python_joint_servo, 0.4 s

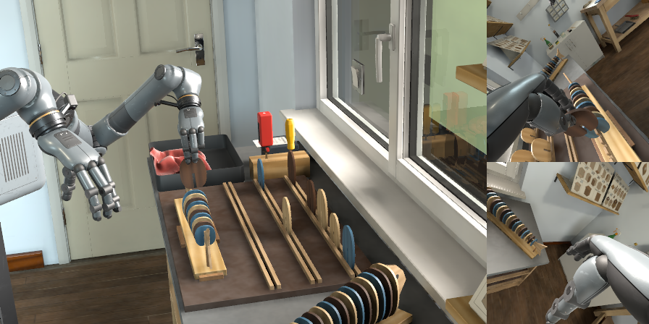R joints 80 61 -42 90 -111 92 -139, 604 -134 1209, 0 0 -100, 100 0 0, 96, tips 17 -13 122, 29 106 123, 6 107 125, -18 107 121. L joints -31 42 63 127 105 -99 -44, 289 483 1039, 12 -8 -99, -71 69 -14, 0, tips 16 -38 123, 24 -54 125, 6 -54 124, -14 -43 56. Torso joints 662. Base. Camera 1607 -946 1727, -58 74 -34, 79 61 -5
right.servo_j([1.399, 1.065, -0.731, 1.572, -1.937, 1.606, -2.427])
right.gripper.move(0.096)
right.move_thumb(0.017, -0.013, 0.122)
right.move_index(0.029, 0.106, 0.123)
right.move_middle(0.006, 0.107, 0.125)
right.move_ring(-0.018, 0.107, 0.121)
left.servo_j([-0.537, 0.731, 1.106, 2.218, 1.835, -1.734, -0.765])
left.gripper.move(0.000)
left.move_thumb(0.016, -0.038, 0.123)
left.move_index(0.024, -0.054, 0.125)
left.move_middle(0.006, -0.054, 0.124)
left.move_ring(-0.014, -0.043, 0.056)
torso.move(0.662)
base.move(0.000, 0.000, 0.000)

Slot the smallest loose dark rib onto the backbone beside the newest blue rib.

right.servo_j([1.397, 1.066, -0.731, 1.576, -1.937, 1.605, -2.426])
left.servo_j([-0.554, 0.703, 1.073, 2.204, 1.817, -1.726, -0.823])
left.move_thumb(0.022, -0.074, 0.102)
left.move_index(0.022, -0.032, 0.114)
left.move_middle(0.006, -0.037, 0.115)
left.move_ring(-0.013, -0.043, 0.056)
